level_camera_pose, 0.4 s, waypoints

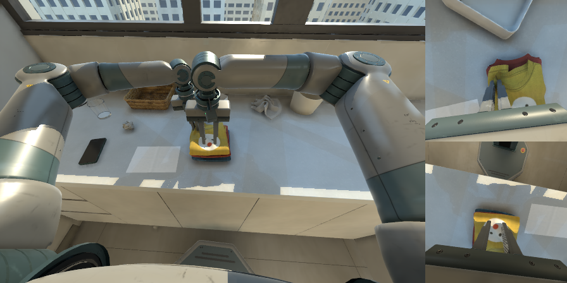R -12 396 367, 1 100 7, -100 1 2, 31. L -81 459 508, 12 99 -1, 99 -12 -1, 8. Base. Head 6 47. Camera 523, 0 74 67, 100 0 0
R497599342501600507400501502031 L480615377512599499599488499008 B500500500 E500500

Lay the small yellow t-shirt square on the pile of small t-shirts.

R497599342501600507400501501031 L480614377512599499599488499004
